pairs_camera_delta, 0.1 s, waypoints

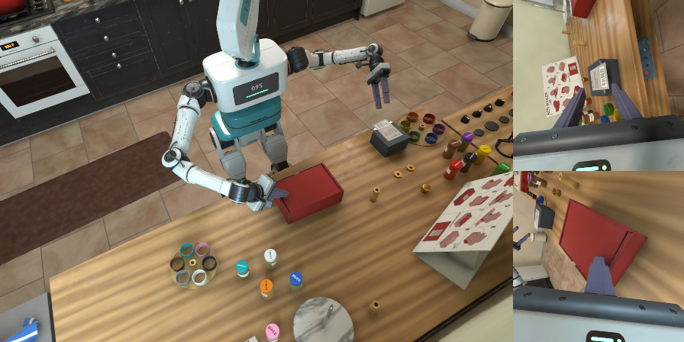R 109 87 1272, 64 7 76, -44 85 30, 0. L 572 -306 1480, 8 98 -17, -15 18 97, 58. Base. Camera 1166, -7 -60 -80

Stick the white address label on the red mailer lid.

R: position x=+1 y=+1 z=+2 rotation rx=-0.2 ry=-0.2 rz=+0.3 | L: position x=+1 y=+23 z=-1 rotation rx=+0.5 ry=-0.2 rz=+0.1 | base forward=+0 left=+0 turn_left=+0.0
